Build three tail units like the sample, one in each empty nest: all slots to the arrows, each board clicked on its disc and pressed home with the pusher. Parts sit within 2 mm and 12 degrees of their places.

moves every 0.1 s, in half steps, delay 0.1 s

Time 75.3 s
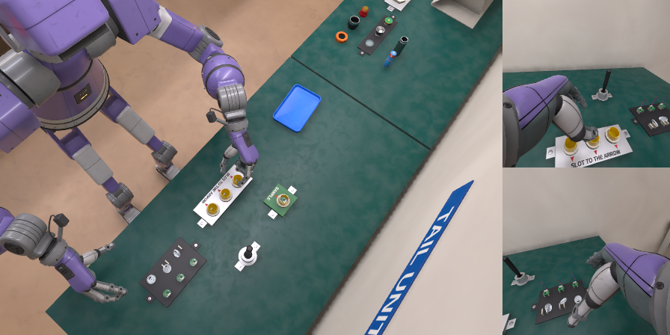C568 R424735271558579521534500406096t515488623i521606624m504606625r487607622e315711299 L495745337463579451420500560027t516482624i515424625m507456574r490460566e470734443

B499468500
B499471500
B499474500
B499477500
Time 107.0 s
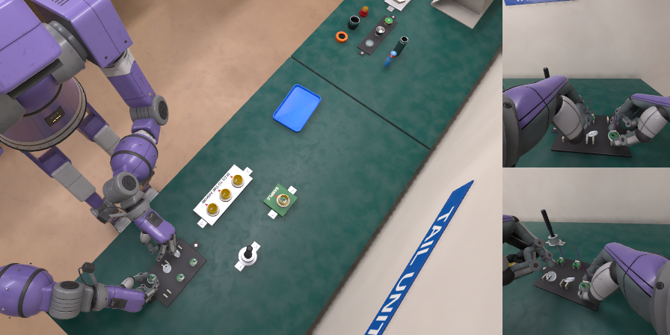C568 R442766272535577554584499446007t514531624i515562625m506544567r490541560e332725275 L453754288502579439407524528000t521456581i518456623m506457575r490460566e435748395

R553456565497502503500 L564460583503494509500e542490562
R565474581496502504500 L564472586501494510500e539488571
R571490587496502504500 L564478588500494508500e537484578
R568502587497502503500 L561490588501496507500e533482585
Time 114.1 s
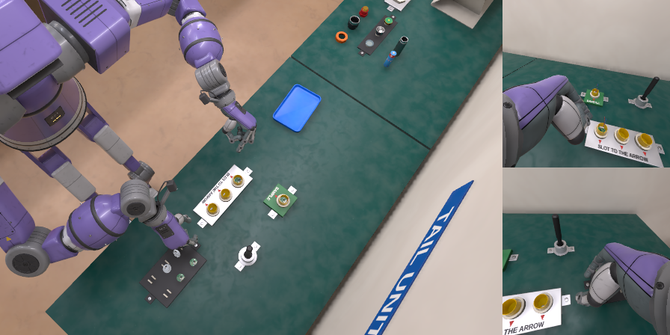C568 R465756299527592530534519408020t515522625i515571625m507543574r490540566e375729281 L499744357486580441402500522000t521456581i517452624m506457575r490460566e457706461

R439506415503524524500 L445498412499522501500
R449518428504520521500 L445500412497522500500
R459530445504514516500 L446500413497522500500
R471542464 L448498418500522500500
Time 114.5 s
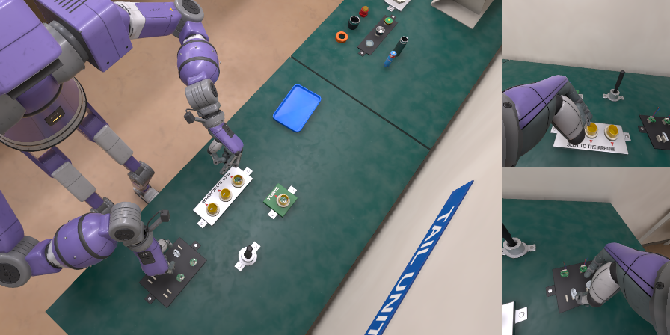C568 R453758283517594528516526405020t515522625i515571625m507543574r490540566e369727277 L487744339477579443407500537000t521456581i517452624m506457575r490460566e460719447

R484548480500502503500 L456498432500518500500
R491548487 L466500449497512500500
R495534494 L481500471497508500500
R496516498 L493500487
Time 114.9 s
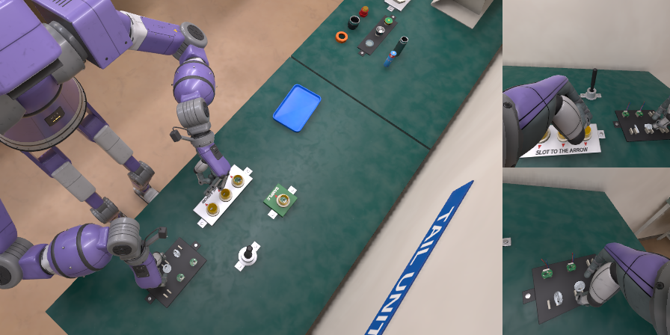C568 R450768278515595528513527404020t515522625i515571625m507543574r490540566e365729277 L478744326471579445412500548000t521456581i517452624m506457575r490460566e462726437

hold
hold
hold
R501510501t500503500i500498500
R503520500501498499500t500507499i500494499m500500499r500500499
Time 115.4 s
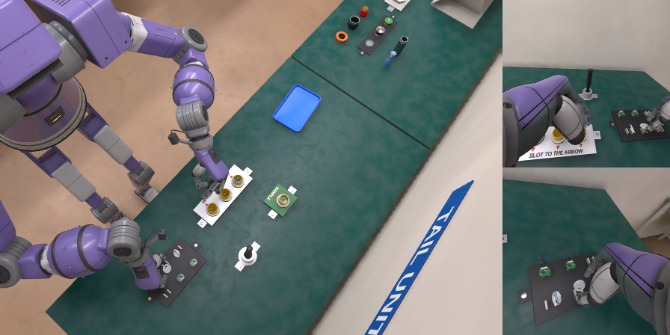C568 R449769278516595528513526404019t515523625i515571625m507543574r490540566e364730278 L478744325471578445412501548000t521456581i517452624m506457575r490460566e462726437

R501520501t500502500i500498500m499500500r500500501
R500512500t500499500
R500506500r500500501e499496496
hold
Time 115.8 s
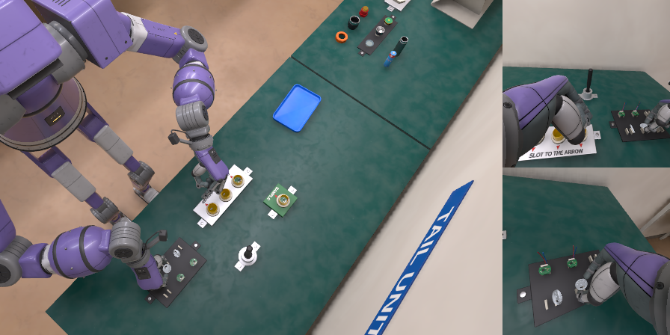C568 R450772278516594529514527405016t515525624i515568625m506543574r490540566e364730278 L478744325471578445412501548000t521456581i517452624m506457575r490460566e462726437

hold
Rt500503500i500498500
R500502500t500506500i500496500
hold
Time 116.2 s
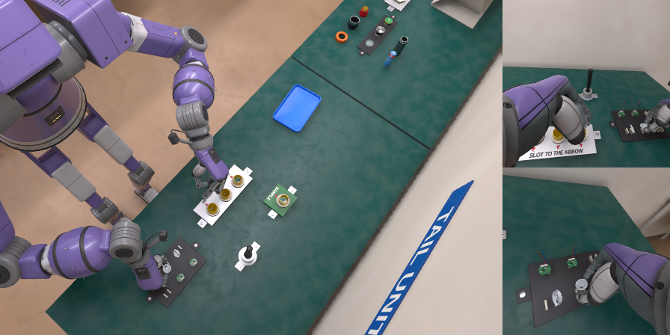C568 R450772278516594529514527405013t515527624i516567625m506543574r490540566e364730278 L478744325471578445412501548000t521456581i517452624m506457575r490460566e462726437

Rt499500500i500496500
Rt500502500i499500500
Rt500506499i500495499r500500499 L500500500
Rt501509498i501493498m501500497r500500497
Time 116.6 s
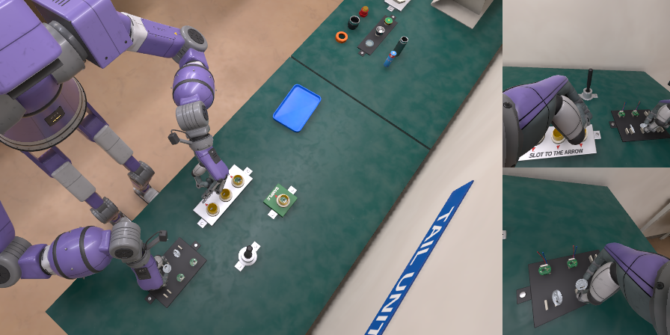C568 R450772278516594529514527405012t515527625i515565625m506543574r490540566e364730278 L478744325471578445412501548000t521456581i517452624m506457575r490460566e462726437

hold
Rt501509498i501493498m500500497r500500497
Rt500508498m500500497r500500497
Rm500500497r500500497
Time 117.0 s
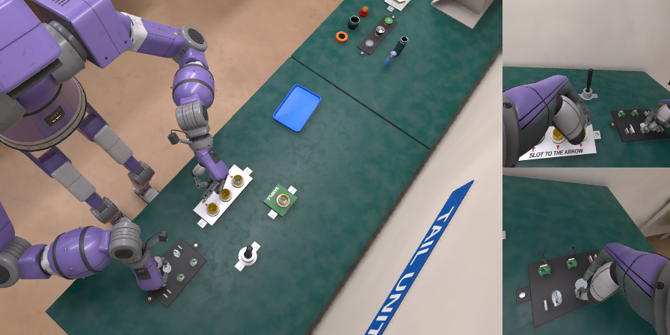C568 R450772278516594529514527405008t515530624i516564625m506543570r490540562e364730278 L478744325471578445412501548000t521456581i517452624m506457575r490460566e462726437

Rm500500497r500500497
Rm500500497r500500497
Rr500501498
hold
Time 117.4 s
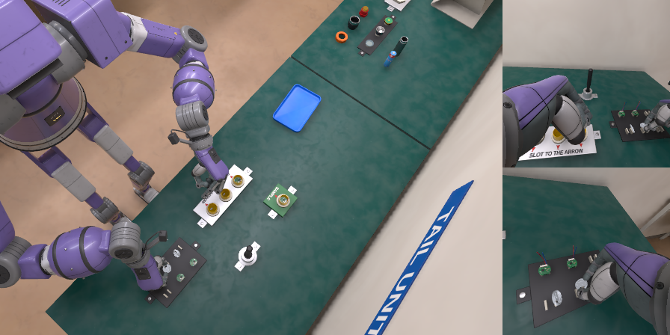C568 R450772278516594529514527405008t515531624i516564625m507543566r490541558e364730278 L478744325471578445412501548000t521456581i517452624m506457575r490460566e462726437

Rt500504499i500495499m500501499r500501499
Rt500501500i500498500m500501500r500499500
Rt500499500i500501500m500500501
Rt500498500r500499501
Ri500501500
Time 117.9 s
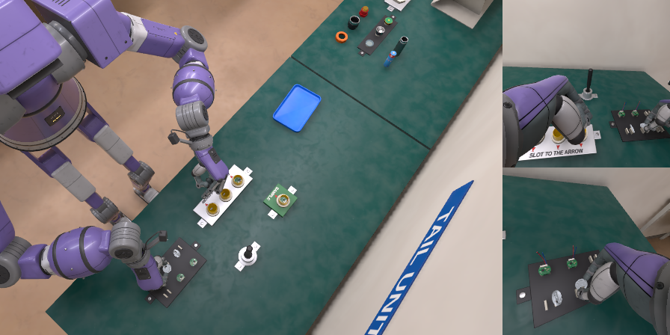C568 R450772278516594529514527405009t515530624i515565625m507544566r490540558e364730278 L478744325471578445412501548000t521456581i517452624m506457575r490460566e462726437

hold
Ri500501500
R500502500494502500500t500498500
R499504501492504500500
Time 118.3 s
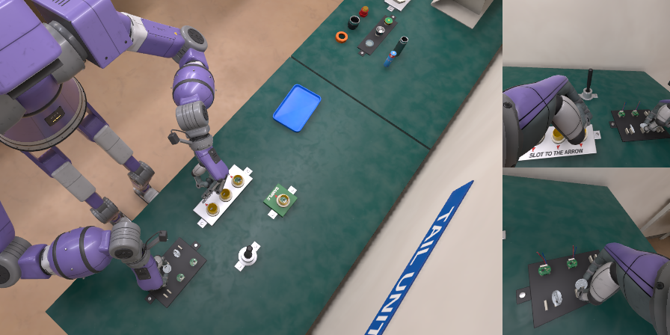C568 R450772278516594529514527405010t515530624i515566625m507543567r490540559e364730278 L478744325471578445412501548000t521456581i517452624m506457575r490460566e462726437

R499504501493502501500i500499500
hold
hold
R500498503499502499500t499496501i500502500
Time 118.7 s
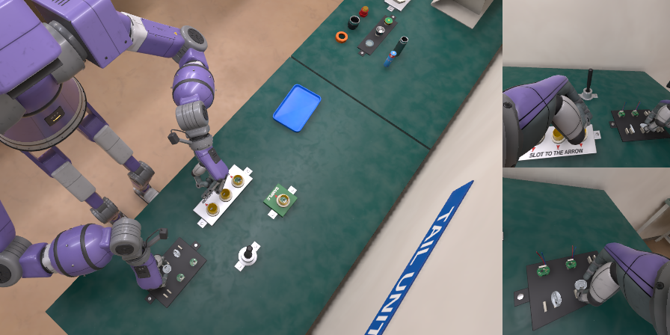C568 R450772278516595525513523404011t516528624i515566625m507543567r490540559e364730278 L478744325471578445412501548000t521456581i517452624m506457575r490460566e462726437

R497492506499506499500
R497488506496516496500t499496501
R498490504492526494500t500498500i500502500m500500503r500500503
R498494504489536491500i500502500m500500505r500500505
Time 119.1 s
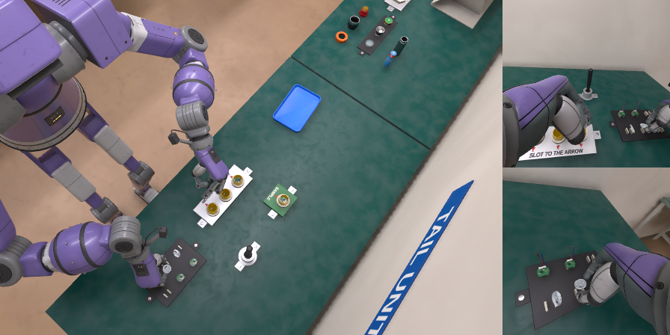C568 R449770278520596522506521402016t515524625i515568625m507543567r490540559e365731280 L478744325471578445412501548000t521456581i517452624m506457575r490460566e462726437

R500494506488542490500m500500506r500500505
R500494506485544490500r500500504
R500494506483544491500i500501500
R500498506485544492500m500500502e530512529
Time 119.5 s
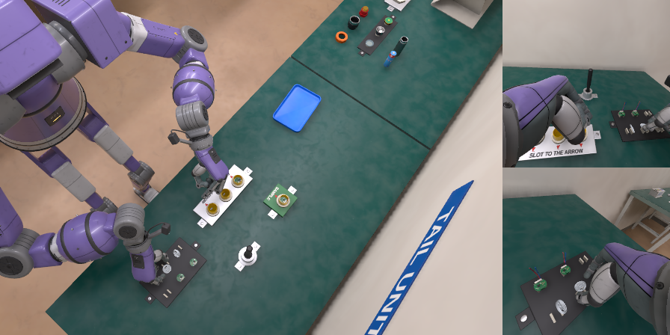C568 R449769279532595502474511404018t515524624i516570625m507543573r490540565e369736286 L478744325471579445412501548000t521456581i517452624m506457575r490460566e462726437

R500500506483544494500
R505500506480544494500e536536582
R505504506482542495500e536552623
R501508507484540498500e536540620
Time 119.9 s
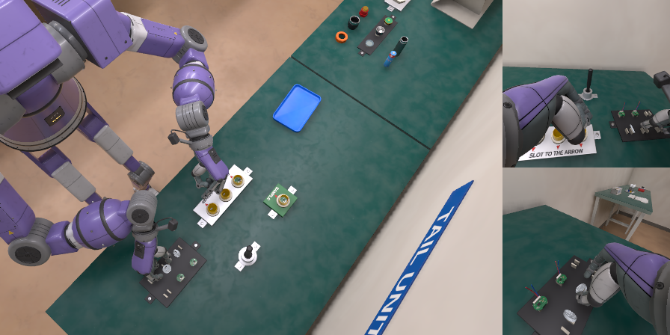C568 R450768279534592483449503414018t515524624i516570625m507543574r490540566e376742301 L478744325471579445412501548000t521456581i517452624m506457575r490460566e462726437

R500508506484536501500e537520592
R501510501487526501500e527504555
R501512501493516501500 L500500500
hold
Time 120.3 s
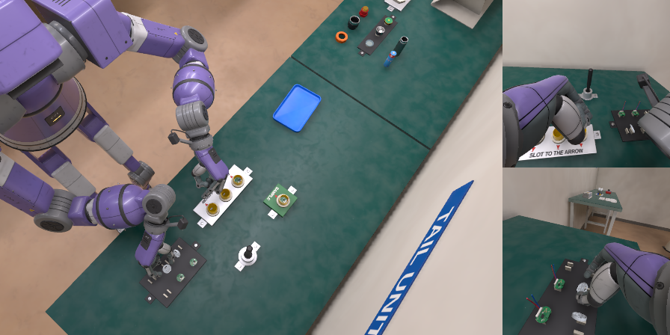C568 R450770279529590467431496428018t515524624i516570625m507543574r490540566e381744314 L478744325471578445412501548000t521456581i517452624m506457575r490460566e462726437

hold
hold
R501508499
R503514497
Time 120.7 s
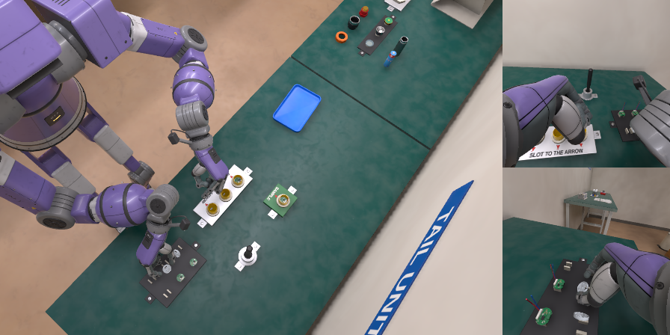C568 R450772279528590466430495429018t515524624i516570625m507543574r490540566e382744315 L478744326471578445412501548000t521456581i517452624m506457575r490460566e462726437

R501514499
R500510500
hold
R500504500500500500500t500499500
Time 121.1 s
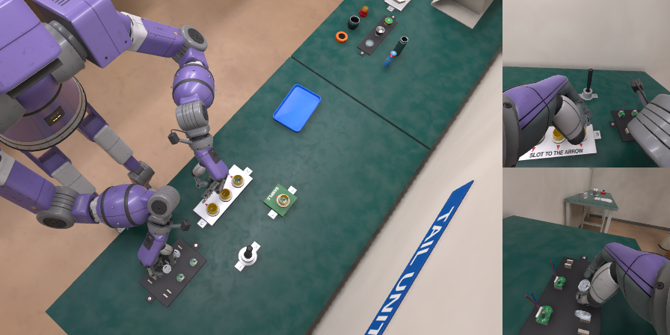C568 R450773279528590466430495429018t516524624i516570625m507543574r490540566e381744315 L478744326471578445412501548000t521456581i517452624m506457575r490460566e462726437

hold
Rt499498500
Rt499498501
hold
R499504499500500500500t499500501i500498500
R499504499501500499500t500502500i500497500m500500499
R497502500503500497500t500507499i500493499m500500497r500500498
Rt499508498i500493498r500500497
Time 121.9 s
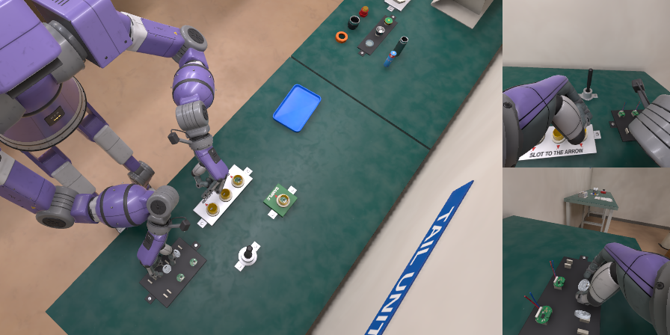C568 R450773279529590467430497429016t516525625i516568625m507543574r490540566e381745315 L478744326471578445412501548000t521456581i517452624m506457575r490460566e462726437

Rt498499500i499501500m499500501r500500501
hold
Rt498496500i499504501
Ri500501500
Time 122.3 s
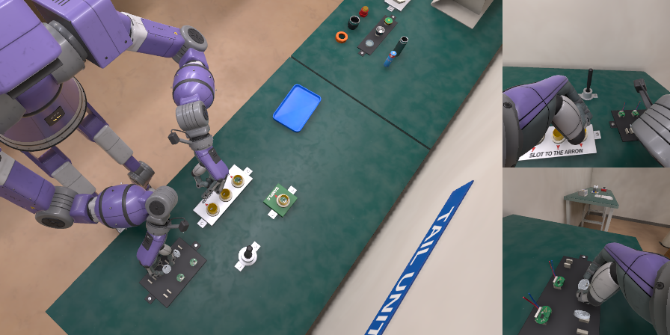C568 R450773279530590467430498429014t516527624i515568625m506543574r490540566e380745315 L478744326471578445412501548000t521456581i517452624m506457575r490460566e462726437

hold
Rt499501500i500498500
Rt500504500i500497500
Ri500496500
Ri500496500
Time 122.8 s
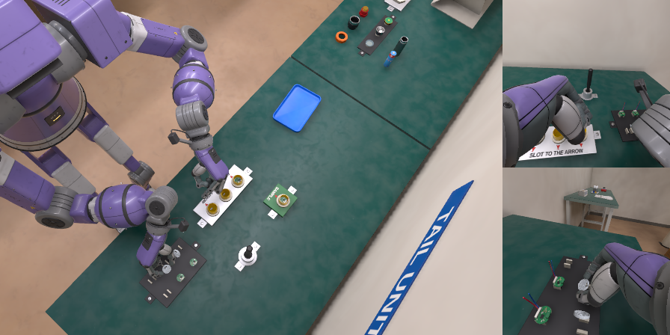C568 R450773279530590467430498429012t515527624i515566625m506543574r490540566e380745315 L478744326471578445412501548000t521456581i517452624m506457575r490460566e462726437

Rt500498500i500496500
Ri500498500
Rt500504499i500497499r500500499
Rt500509498i501495498m500500497r500500497
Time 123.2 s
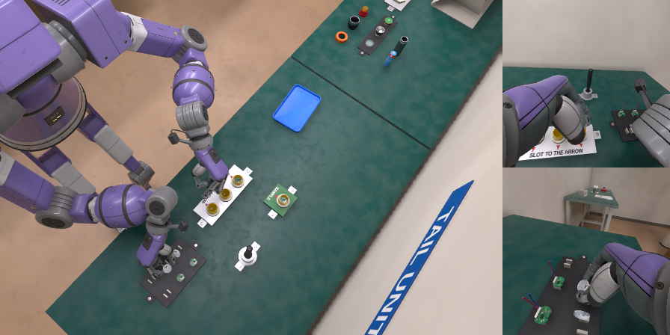C568 R450773279530590467430497429012t516526624i515564625m506543574r490540566e380745315 L478744325471578445412501548000t521456581i517452624m506457575r490460566e462726437

Rt500507499
Rt499504500i500498500m501500497r500500497
Rm501500497r500500497
Rm500500497r500501498
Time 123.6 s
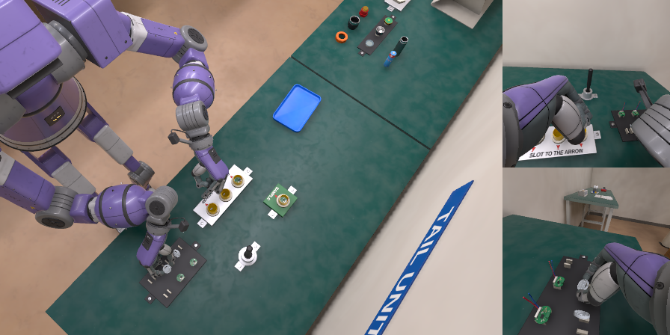C568 R450773279530590467430497429011t516528624i515564625m507543570r490540562e380745315 L478744326471578445412501548000t521456581i517452624m506457575r490460566e462726437

Ri500496499r500501498
hold
R501498499
R501494499
R503486500
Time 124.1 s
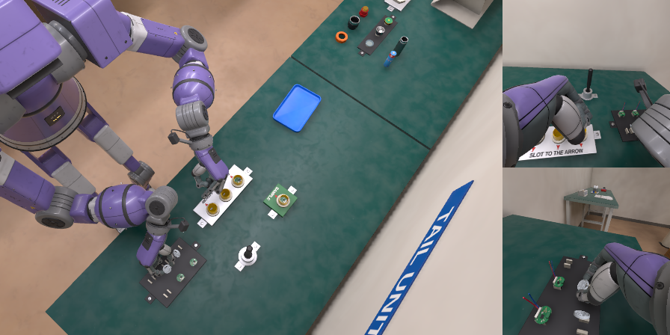C568 R450773279530590467430497429011t515527625i515564625m506543568r490541560e381744315 L478744326471578445412501548000t521456581i517452624m506457575r490460566e462726437

R501480501
R500484503496498493500
R496490504489494485500
R488498508482490475500
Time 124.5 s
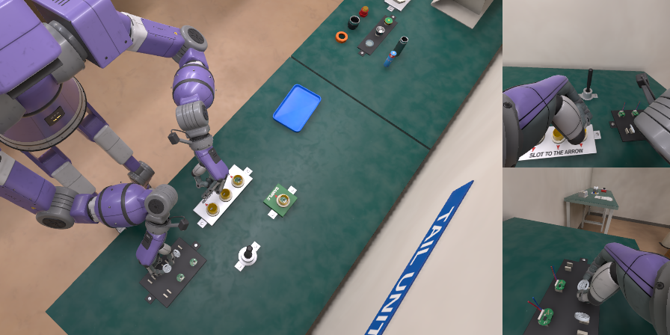C568 R450769279533588466430498428011t515527624i515564625m506543568r490541560e379745315 L478744325471578445412501548000t521456581i517452624m506457575r490460566e462726437

R488500511478488468500
R487506512474488464500e425520496
R488510511474488461500t501503499i500497499e427516492
R490516510477488461500e428512493
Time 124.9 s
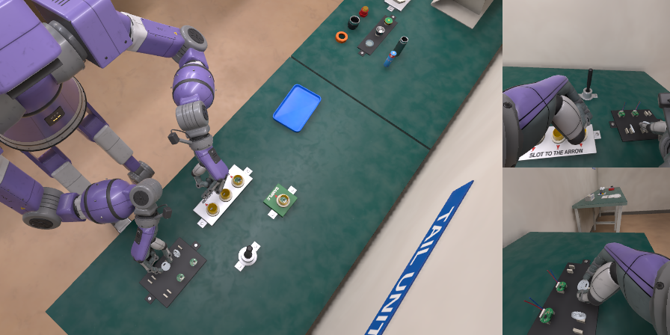C568 R449769281558569456437502422011t515527624i515564625m506543568r490541560e364749315 L478744326471578445412500548000t521456581i517452624m506457575r490460566e462726437

R491516508480488464500e441506495
R493512507484492471500
R496510504489494480500t501505499
R499504501493496490500
